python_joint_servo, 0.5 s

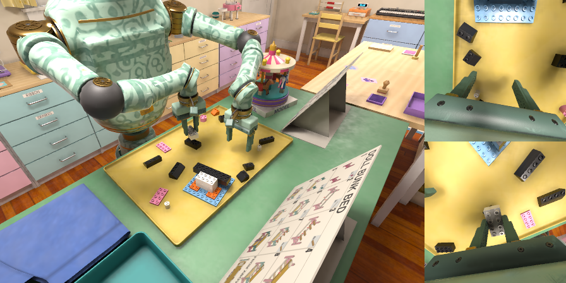R joints 87 1 -101 103 106 -97 -30, 335 64 98, -2 1 -100, -29 -96 0, 31. L joints 82 33 -93 93 104 -94 0, 496 151 73, 0 -1 -100, -100 0 0, 79. Torso joints 304. Base. Camera 883 -386 598, -55 56 -62, 72 69 -1
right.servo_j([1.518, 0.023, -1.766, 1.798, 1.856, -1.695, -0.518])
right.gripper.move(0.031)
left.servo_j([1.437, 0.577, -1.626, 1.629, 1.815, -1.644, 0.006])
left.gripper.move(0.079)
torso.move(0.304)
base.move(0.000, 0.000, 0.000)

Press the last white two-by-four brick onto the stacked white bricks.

right.servo_j([1.477, 0.230, -1.641, 1.574, 1.871, -1.734, -1.283])
right.gripper.move(0.021)
left.servo_j([1.436, 0.577, -1.627, 1.626, 1.814, -1.644, 0.006])
